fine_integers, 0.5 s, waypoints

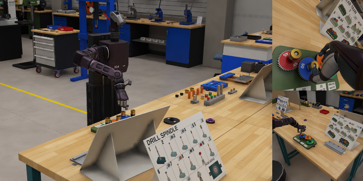R 586 -267 963, 0 0 -100, 97 -25 0, 23, tips 13 15 91, 13 64 91, 5 36 62, -8 34 54, -18 33 50. Base. Camera 2224 -1353 1671, -78 56 -29, 58 82 2
58574,-26740,96291,-24863,-19198,8,2269,1332,1478,9051,1342,6390,9115,518,3623,6223,-833,3435,5421,-1767,3301,4963,0,0,0

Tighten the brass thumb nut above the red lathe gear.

59259,-22328,96503,-20896,-23424,-84,2307,1259,1504,9051,1318,6379,9108,519,3656,6189,-832,3426,5536,-1767,3358,4932,1,2,0
